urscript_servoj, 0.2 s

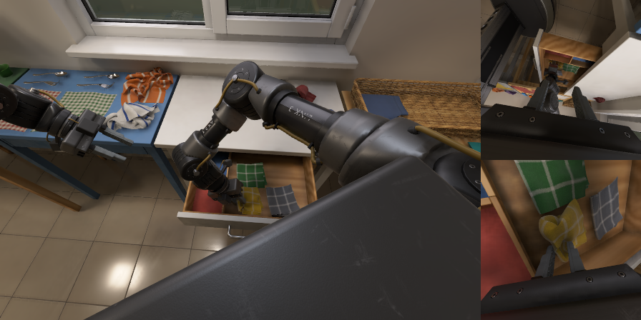R joints 79 -4 -129 91 -73 7 35, 352 -140 712, -28 -39 -88, -42 -77 47, 24. L joints 99 29 -116 82 -43 50 38, 541 123 959, -34 -62 -71, 87 -49 0, 46. Torso joints 720. Base. Head -26 57. Camera 113 -30 1402, 49 -24 -84, -44 -90 0
servoj([1.3757, -0.0647, -2.2574, 1.5877, -1.2745, 0.1213, 0.6081]) # right
rq_move(198) # right
servoj([1.7318, 0.5004, -2.0260, 1.4228, -0.7526, 0.8791, 0.6671]) # left
rq_move(148) # left
set_torso([0.720])
set_base([0.000, 0.000, 0.0000])
set_head([-0.4507, 0.9988])

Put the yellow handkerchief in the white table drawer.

servoj([1.3768, -0.0640, -2.2542, 1.5878, -1.2704, 0.1178, 0.6073]) # right
